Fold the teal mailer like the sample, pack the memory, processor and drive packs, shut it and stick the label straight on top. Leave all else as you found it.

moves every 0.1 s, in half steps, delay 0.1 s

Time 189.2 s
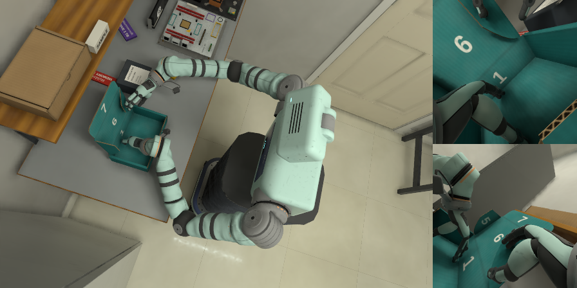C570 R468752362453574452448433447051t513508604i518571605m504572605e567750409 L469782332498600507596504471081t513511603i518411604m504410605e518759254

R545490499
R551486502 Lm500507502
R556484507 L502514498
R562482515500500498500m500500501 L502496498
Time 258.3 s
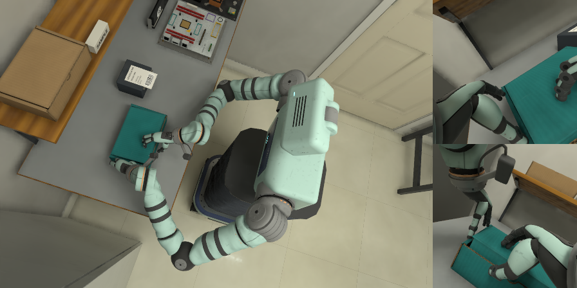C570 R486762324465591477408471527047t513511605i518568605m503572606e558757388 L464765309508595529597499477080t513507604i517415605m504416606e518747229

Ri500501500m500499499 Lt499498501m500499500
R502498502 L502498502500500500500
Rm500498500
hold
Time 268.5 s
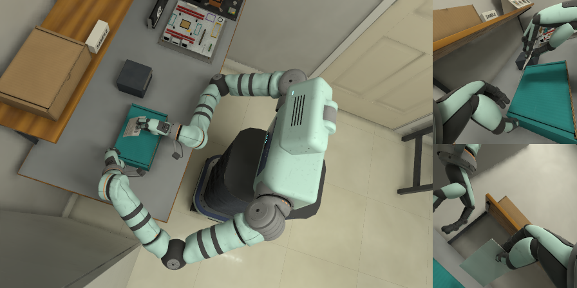C570 R474738337426564522438423518000t513535604i518541605m504542605e550747389 L459749309518596520558507419030t513482604i518440605m504439605e510736231

R501518504496502501500
R501520506495502503500
R499520506496502501500
R499518504496500499500
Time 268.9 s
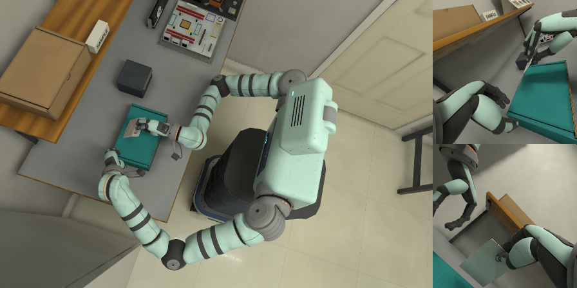C570 R473743337426564521439423521000t513535604i518541605m504542605e552749390 L459749309518596521558507419030t513482604i518440605m504439605e510736231

R504514501498500502500
R515516497501500506500
R526520495504500511500e511510506
R532528494503500513500e515514507
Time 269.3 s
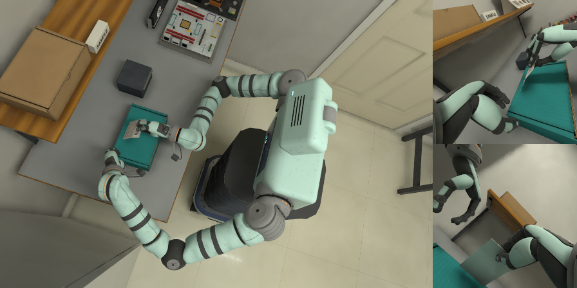C570 R474746337425563520441422522000t513535604i518541605m504542605e553751390 L459749309518596521558507419030t513482604i518440605m504439605e510736231

R532530494503500513500t505532481i497475485m500489494
R519518496
R507504497
hold
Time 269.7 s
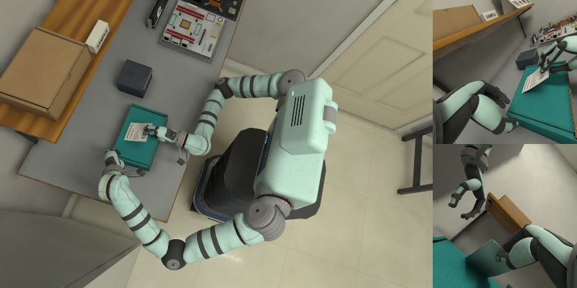C570 R479752336420556522447417519000t513535604i518541605m504542605e556754391 L459749309518596521558507419030t513482604i518440605m504439605e510736231

hold
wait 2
R504498503
R503498505
hold
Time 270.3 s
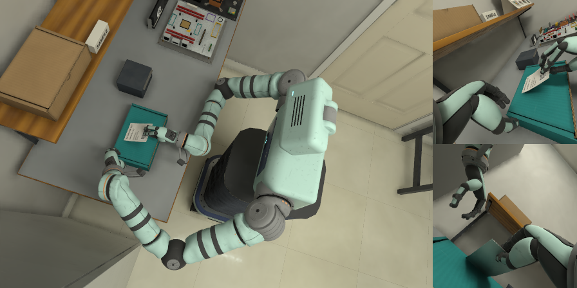C570 R479752336420556522447417519000t513535604i518541605m503542605e556755390 L459749309518596521558507419030t513482604i518440605m504439605e510736231

hold
hold
R504498501498502502500 L511506527500498500500
R506502499 L518514551
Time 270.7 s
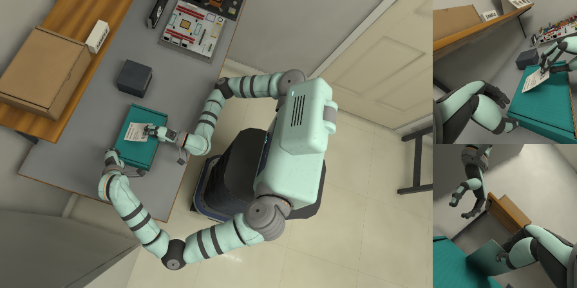C570 R479752336420556522447417520000t513535604i518541605m503542605e557755391 L459749309518596521558507419030t513482604i518440605m504439605e510736231

R510512500500502502500 L521516559
R512522500501500504500 L521516559
R513526498501500504500 L521516557500498500500
R511526498501500504500 L519518555
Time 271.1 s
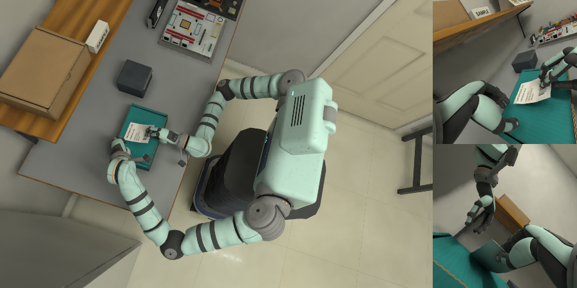C570 R481756336419554522449416520000t513535604i518541605m503542605e558757390 L463754322518596521559506419030t513482604i518440605m504439605e509738238

R508522500501500504500 L519518549
R506518499501500504500e500502500 L516518542e503520533
R504510499 L512518533
L509518524500498502500
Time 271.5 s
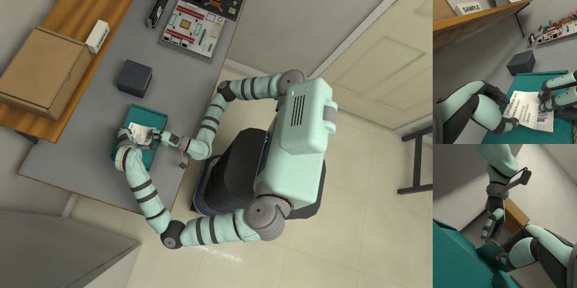C570 R482761335417552523452414520000t513535604i518541605m503542605e560758389 L466759333518596521559506420030t513482604i518440605m504439605e509741245

R502496500 L508518522
L509516518
L506514511
L504512503
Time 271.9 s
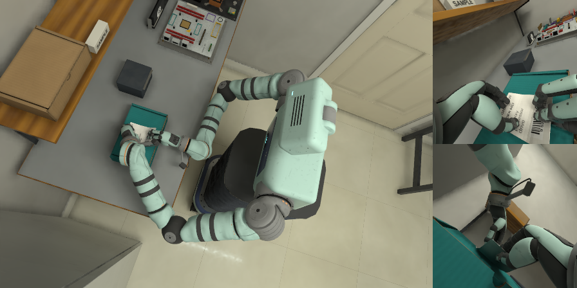C570 R482762335417552523452415520000t513535604i518541605m503542605e560759389 L467763337517596521560506420030t513482604i518440605m504439605e510744249

L502514500
L502516500
Lt498499500
hold
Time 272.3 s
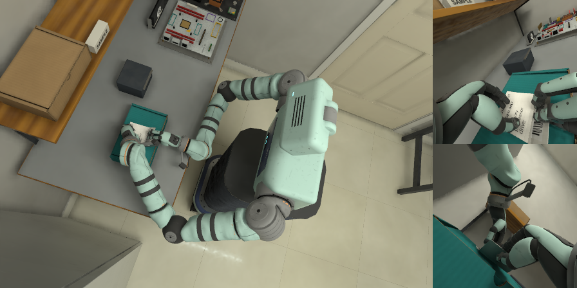C570 R482762335418552523452415520000t512534604i518540605m503542605e560758389 L467764337517596521560507420031t514482604i518440605m504439605e510745250

Lm499500500
L504514501
R502498502500500500500 Lt497499501
hold
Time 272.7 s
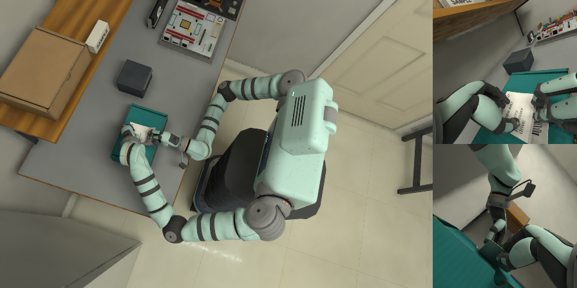C570 R482762335418552523452415520000t512534604i518540605m503542605e560759389 L467764337517596520560506420031t514482604i518440605m503439605e510745250

L502514500t497499501m500501501
R502494500
Rt505528485i497479488m501491495
Rt502512495i499491496m500496498 Lt496499500
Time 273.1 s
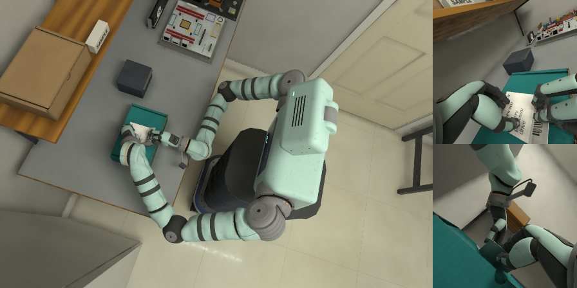C570 R482763335418552523452415520000t512534604i518540605m504542605e560759389 L467764337517596521560507420030t514482605i518440605m503439605e510745250

Rt500499500i500501500m499500500
Rm498501500
Rt500499500i500502501m500502500 Lm500500501
Rt500499499i500503500m500503499 Lt496499499
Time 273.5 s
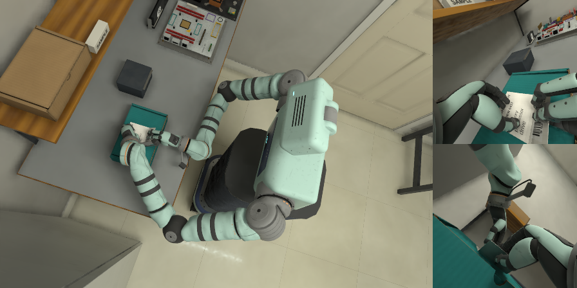C570 R482762335418552523452415520000t512531605i518541605m503543605e560759389 L467764337517596521560507420030t514482605i518440605m503440605e510745250

Rt500497499i500505500m500506500
Rt500491499i500512500m500511500
Rt501484499i500517500m500514500 Lt495498499
Rt501484499m500512500
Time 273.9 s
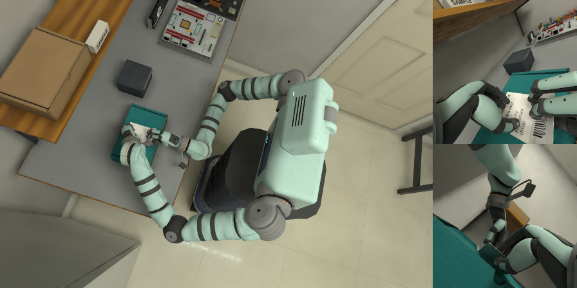C570 R482762335418552523452415520013t512525604i518549605m503551605e560759389 L467764337516596521560507420031t513483604i518440605m503440605e510745250

Rt502487499
Rt502488500 Lt496498500m500499502
Rt501488501
R502498498t501488501
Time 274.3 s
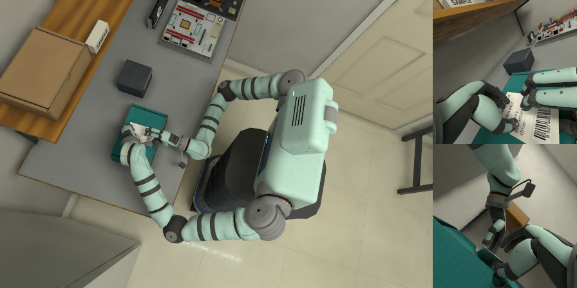C570 R482762336417552523452414520029t512518603i518560605m503561605e560758390 L467764338516596521560507420030t512482604i518440605m503440605e510745250

R502494498 Lm500498502
R502494498t501488501 Lt498499500
R502494498t502490501
R504494499t502492501
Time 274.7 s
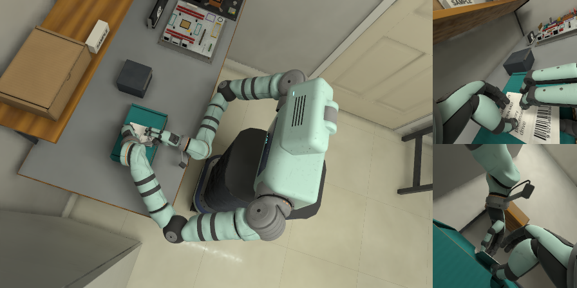C570 R482761336417552523452415520034t512514604i518560605m503561605e560758390 L467764337516596521560507420029t511481604i518440605m504440605e510745250

R506494499t502494501 Lt499500500
R511494498
R515492497t500498501 Lt500501501m500498502
R519492496500500502500t499500501
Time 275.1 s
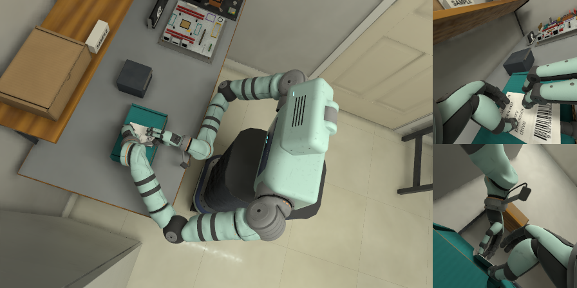C570 R484759335418552523452415520039t514509605i518560605m503561605e560759390 L467764337516596521560508420028t511480604i518440605m504440605e510745250

R521492496t499506500 Lt501502501m500497502
R521490496t499509499
R519490498t499508499 Lt501503500
R513494498 Lm499497501
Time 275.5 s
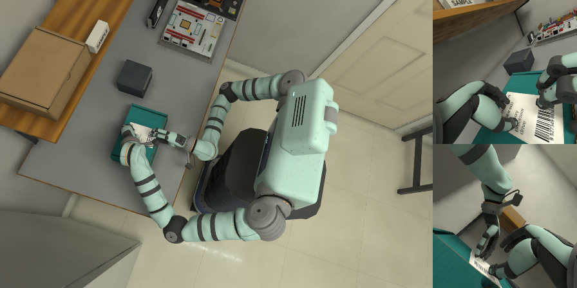C570 R488758334417551523453414520034t513514605i518560605m503561605e562760390 L467764337516596521560507420028t511480605i518440605m504440605e510745250

Lt502504500
R500498500
Rt500501500
Lt503504501
hold
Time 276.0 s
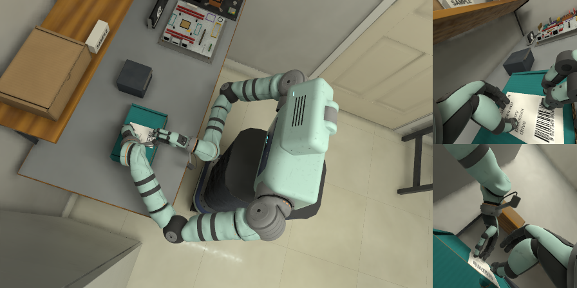C570 R489757334417551523453414520031t513517604i518560605m503561605e563761389 L467764337516596521560507420029t511481604i518440605m504440605e510745250

Lm499496502
R500500500 Lt503504501
Lt503504501
R500498500
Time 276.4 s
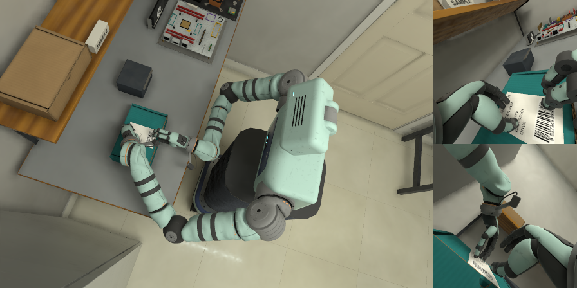C570 R489757334417551523453414520030t513518604i518560605m503561605e563761389 L467764337516596521560507420029t513482604i518440605m503440605e510745250

Lt502504501
R500498500
R498494502500500498500e491492502
R493482505 Lt500503500
